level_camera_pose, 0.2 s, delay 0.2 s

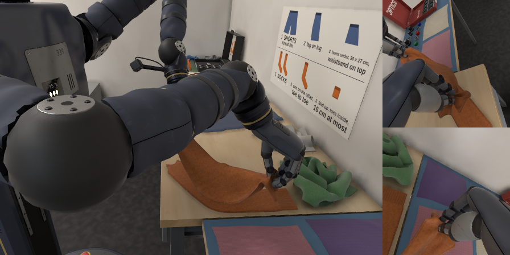R 189 319 430, 0 100 1, 98 0 -20, 0, tips 14 39 125, 19 54 126, 2 49 126, -12 46 122, -27 49 109. L -19 318 592, 0 100 0, -40 0 92, 0, tips 15 -40 126, 22 -52 126, 4 -50 125, -12 -47 122, -28 -49 109. Base. Camera 624, 2 45 89, 100 -4 0
R547580358500600501598500480000t500500500i500500500m500500500r500500500l500500500 L495579398500600500460500592000t500500500i500500500m500500500r500500500l500500500 B500500500

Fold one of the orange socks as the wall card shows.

R547580358500600500598500479000t505534483i500481491m503490495l500501500 L495579399500600500460500592000t503466484i497520491m501508496r500499500l500499500 B500500501
